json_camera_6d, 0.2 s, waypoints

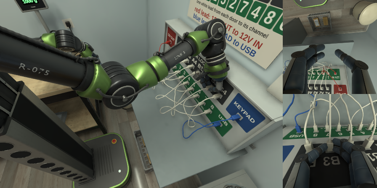R 296 -32 586, 22 50 84, -39 -74 55, 10, tips 0 -13 144, 12 15 146, -12 13 147. L -246 -162 796, 42 56 72, -10 -76 64, 24, tips 0 21 146, 12 -20 146, -12 -20 146. Base. Camera 657, -5 -64 -76
{"right": {"position": [0.296, -0.032, 0.586], "rotation": [-0.894, 0.447, -0.034, -0.391, -0.740, 0.547], "gripper": 0.010, "thumb": [0.000, -0.013, 0.144], "index": [0.012, 0.015, 0.146], "middle": [-0.012, 0.013, 0.147]}, "left": {"position": [-0.246, -0.162, 0.796], "rotation": [-0.903, 0.340, 0.264, -0.097, -0.759, 0.644], "gripper": 0.024, "thumb": [0.000, 0.021, 0.146], "index": [0.012, -0.020, 0.146], "middle": [-0.012, -0.020, 0.146]}, "base": [0.000, 0.000, 0.000]}

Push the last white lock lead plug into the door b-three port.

{"right": {"position": [0.292, -0.036, 0.580], "rotation": [-0.880, 0.476, 0.007, -0.395, -0.738, 0.547], "gripper": 0.012, "thumb": [0.000, -0.015, 0.144], "index": [0.012, 0.016, 0.146], "middle": [-0.012, 0.015, 0.147]}, "left": {"position": [-0.246, -0.162, 0.796], "rotation": [-0.903, 0.339, 0.264, -0.097, -0.759, 0.644], "gripper": 0.024, "thumb": [0.000, 0.021, 0.146], "index": [0.012, -0.020, 0.146], "middle": [-0.012, -0.020, 0.146]}, "base": [0.000, 0.000, 0.000]}
